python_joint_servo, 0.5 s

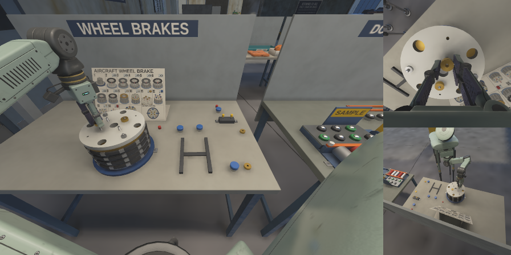R joints -47 115 78 82 66 104 -148, 757 13 202, 0 0 -100, 95 31 0, 27. Torso joints 619. Base. Head -34 40. Camera 226 -48 508, 63 -43 -64, -56 -83 0
arm.servo_j([-0.818, 2.012, 1.370, 1.423, 1.154, 1.813, -2.588])
arm.gripper.move(0.027)
torso.move(0.619)
base.move(0.000, 0.000, 0.000)
head.move(-0.599, 0.699)

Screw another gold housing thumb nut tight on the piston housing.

arm.servo_j([-0.829, 1.999, 1.378, 1.447, 1.161, 1.796, -2.592])
arm.gripper.move(0.025)
head.move(-0.598, 0.699)
